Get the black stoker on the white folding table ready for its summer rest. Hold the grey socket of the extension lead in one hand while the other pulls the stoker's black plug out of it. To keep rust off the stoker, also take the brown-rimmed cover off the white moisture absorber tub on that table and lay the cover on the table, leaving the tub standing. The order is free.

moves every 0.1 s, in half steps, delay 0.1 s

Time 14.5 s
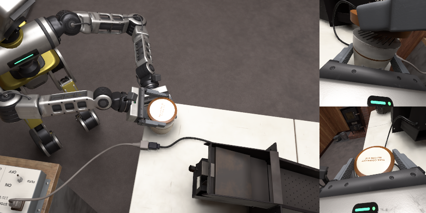C562 R512728365594534499498500400104e389709357 L511747363531511405405500469094e481751485

hold
L508498502
R501500502 L521498504
R502500503 L538500506
R500500504 L552500510
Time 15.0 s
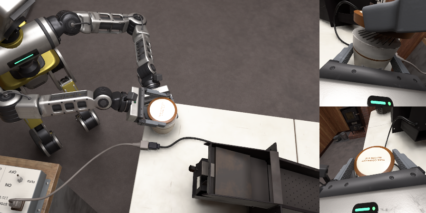C562 R512728365594534499498500400104e389709357 L513747363531511405405500469094e481750485

R500500504 L557500511
R500500504 L556498509500500500500
R500500504 L550498506
R500500504 L542496508
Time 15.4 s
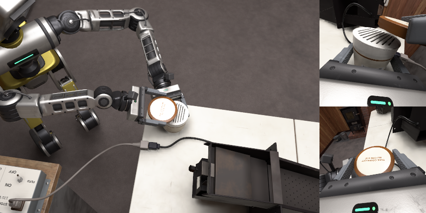C562 R513728366594534499498500400104e389709358 L524747365530511405405500469094e484741485

L534496508
R501498502 L532498507
L532498507
R500502504 L542498508
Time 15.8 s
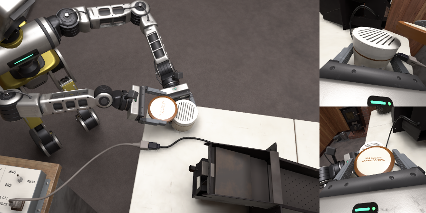C562 R513728367594534499498500400104e390708358 L532748366531510405405500469094e486729483

R501508506 L557498511
R501524506 L567498512
R500544504 L567498512
R501566506 L555502508
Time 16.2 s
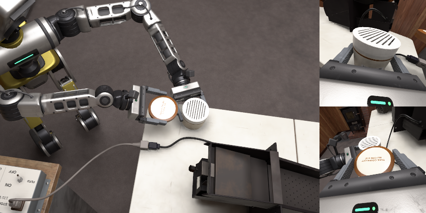C562 R513730368594534498498500400104e390709359 L543748369530511405405500470094e488722478

R503582505 L541506507
R501586506e510550501 L524510505
R500582504e508552502 L511508503
R500566504e506548503 L503504501
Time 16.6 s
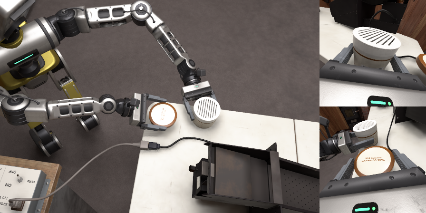C562 R514747369594534499498500400104e391718358 L552749370530511405405500469094e489721472

R499548503e504534502
R498530501
R500516500
hold
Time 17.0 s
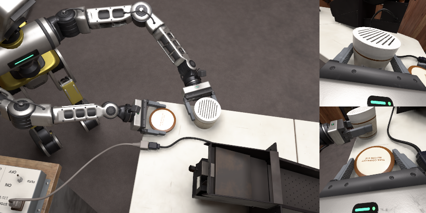C562 R514758370594534499499500400104e392726359 L553750370531510405405500469094e489721472

R500502500
hold
hold
R500502500500500500510 L500500500500500500516
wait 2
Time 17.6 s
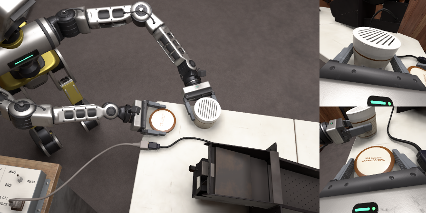C562 R514758370594534499498500400104e392726359 L553750370531511405405500469098e489721472

hold
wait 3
R498498501 L497500506
R497492499 L494498517
R496480500 L489492536
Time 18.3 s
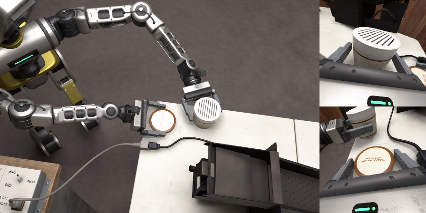C562 R514758370594534499498500400110e392726359 L552750371531511405405500469110e489721473

R495470499 L483488551
R489464493 L479484563500496500500
R481464483499502503486 L474482563501492502497
R469468470500502507500 L470482547505484504500
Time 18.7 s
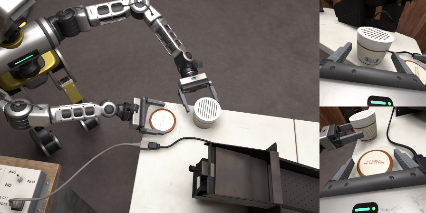C562 R512753369594534499499500400110e391722357 L549747381532511406405500468110e486721484

R462474462501502506487 L469486527508476507494
R467486463500502504500 L474492508508478507500
R479494475500502504500 L486496499505482504500
R486498483e489480488 L494502497505484504500
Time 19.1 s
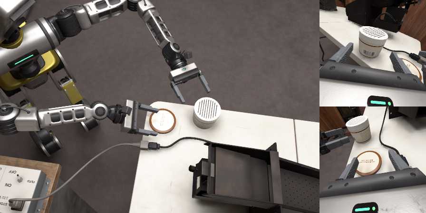C562 R505747362593538497497500400084e385716349 L543744388545516412411498454102e481723496

R486498483499502503500e489482488 L493502495504484502500e500512500
R483498482 L490494494504486502500e501508497
R484500484500500504500 L491500496505486504500e501504495
R481498479500502504487 L488494491505482504496e505500488
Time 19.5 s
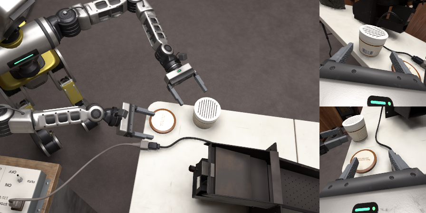C562 R502747358592540496495500400084e382713346 L541745387554521419417498444102e481725497

R467502463501502506500 L478498485508468507500e512500472
R457506449502504508488 L468496481513456511495e522498453
R455508450500504507500 L462492474517454518500e528496429
R464514461500502507500 L458492467518458527491
